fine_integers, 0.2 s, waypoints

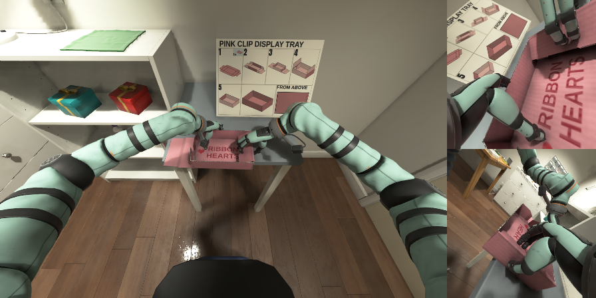R 515 -91 837, 1 18 -98, 6 98 18, 35, tips 13 17 104, 18 64 105, 3 65 105. L 593 37 813, 4 -4 -100, -77 64 -6, 81, tips 13 11 102, 17 -81 106, 3 -90 105. Base. Head 0 39. Camera 198 -1 1266, 61 0 -79, 0 -100 0
51487,-9060,83750,1028,31235,2809,3484,1269,1704,10396,1789,6358,10490,343,6537,10480,59333,3663,81276,-13275,28244,-860,8060,1264,1145,10212,1710,-8073,10633,350,-8954,10547,0,0,0,9,6811

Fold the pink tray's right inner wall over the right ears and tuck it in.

51771,-9123,83069,1034,31399,510,2776,1269,2132,10371,1789,5957,10492,343,6292,10471,59324,3662,80516,-13093,28144,-1190,6898,1212,527,10263,1761,-7710,10717,353,-8976,10544,-18,4,0,6,6809
